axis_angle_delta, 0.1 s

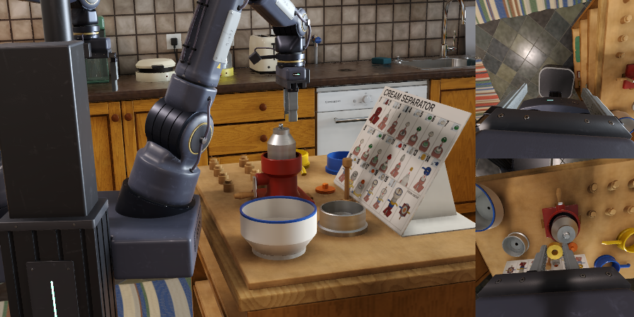R 327 -449 1028, -1 0 -100, 98 19 -1, 30. L 374 50 1107, 0 0 -100, 0 -100 0, 110. Base. Camera -1197 -342 1328, 97 2 -26, 1 -100 -4

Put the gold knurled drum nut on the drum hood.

right position: 2.2 2.0 0.0; rotation: -0.03 -0.32 0.95 1.7; gripper: 2.1
left position: 0.0 0.0 0.0; rotation: -0.80 -0.60 -0.03 0.1
base: 0.0 0.0 0.0
